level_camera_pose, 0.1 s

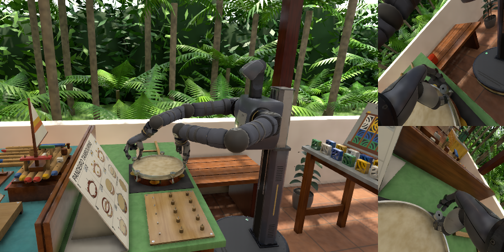R -271 512 1234, -5 100 0, -100 -5 2, 34, tips 14 22 124, 24 71 126, 6 72 126, -10 40 63, -21 39 59. L 1 512 1226, 1 100 5, -11 5 -99, 34, tips 15 -22 124, 24 -71 125, 6 -72 125, -10 -41 65, -22 -39 59. Base. Camera 581, 1 26 97, 100 -4 0
R432628559495600500400495502034t500500500i500500500m500500500r500500500l500500500 L500628557501600505489505401034t500500500i500500500m500500500r500500500l500500500 B500500500

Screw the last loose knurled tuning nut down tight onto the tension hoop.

R432628558495600499401495491035r500500501l501500501 L500628557500600505500505400034t501500500m500499500r500500501l501500501
